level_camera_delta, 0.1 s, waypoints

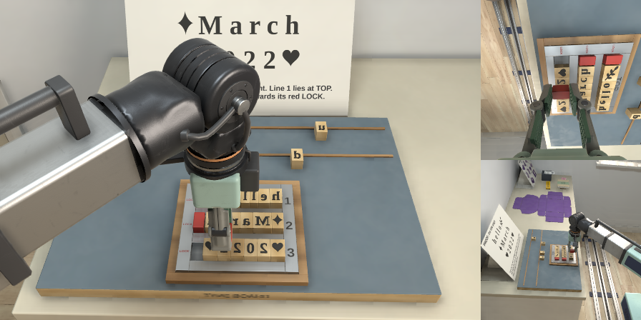R -29 487 349, 1 100 0, 2 0 100, 27. Camera 584, -1 72 70, 100 1 0

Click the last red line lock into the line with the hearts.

R454528504500499500491
